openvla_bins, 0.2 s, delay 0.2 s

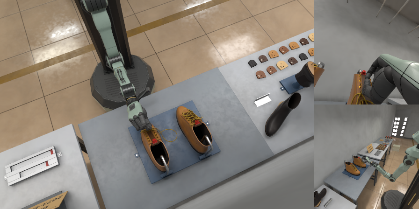R -33 124 1120, 56 83 3, -16 15 -98, 0, tips 22 48 128, 25 63 130, 8 54 76, -13 51 67. Camera 1236, -2 -39 -92

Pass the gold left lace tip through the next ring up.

128 128 132 135 133 110 1 128 128 128 128 128 128 128 128 128 128 128 128
